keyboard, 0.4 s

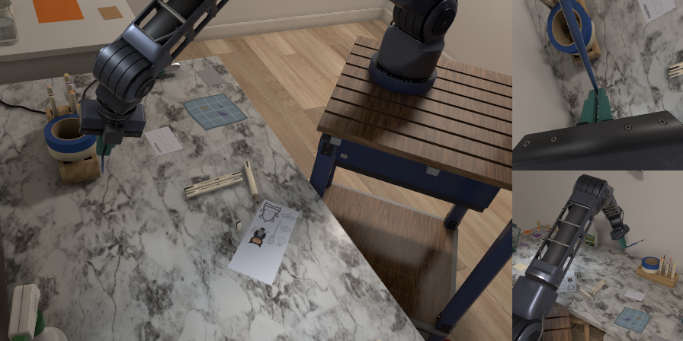R -234 644 708, -30 94 17, 92 23 32, 4. Camera 1565, 8 69 72, 99 -11 0

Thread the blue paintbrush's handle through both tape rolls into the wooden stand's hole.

> d27 f55 s40 k19 e10 l8 x4
